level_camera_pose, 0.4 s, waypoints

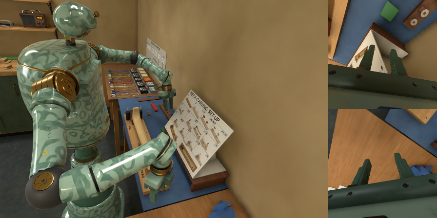R 24 577 393, 0 100 -1, 47 0 88, 53. L 79 593 1009, 18 96 -21, 75 0 66, 34. Base. Camera 1656, 4 51 86, 100 -8 0
R506644348500600499547500588053 L520648502518596479575500566034 B500500500

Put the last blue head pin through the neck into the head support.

L527669534517597485567500575034
